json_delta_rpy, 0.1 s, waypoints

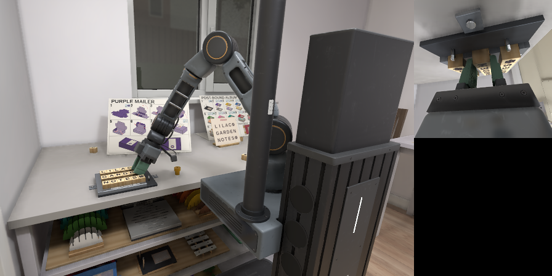R 353 365 781, -1 51 -86, -100 0 1, 28. Base. Camera -453 525 1119, 85 -47 -26, -48 -88 3

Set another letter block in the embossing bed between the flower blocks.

{"arm": {"position": {"x": 1.0, "y": 1.2, "z": -1.1}, "rotation": {"roll": -0.4, "pitch": -0.2, "yaw": 0.6}, "grip": 0.25}}
